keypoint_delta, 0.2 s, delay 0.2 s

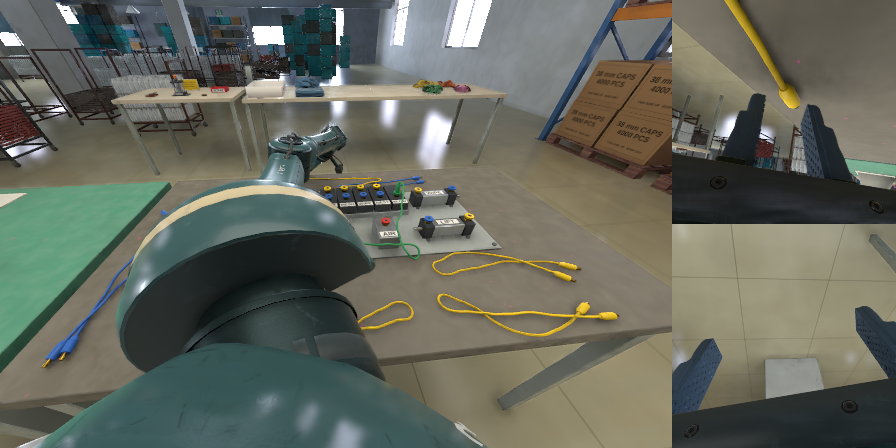R 461 153 -406, 31 94 13, -38 0 92, 110. L -132 389 788, -62 72 30, -44 0 -90, 31. Base. Head 68 39. Camera 419, 0 63 78, 100 0 0

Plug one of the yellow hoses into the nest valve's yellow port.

R500500500 L496518503497496502497496502 B500500500 E499500
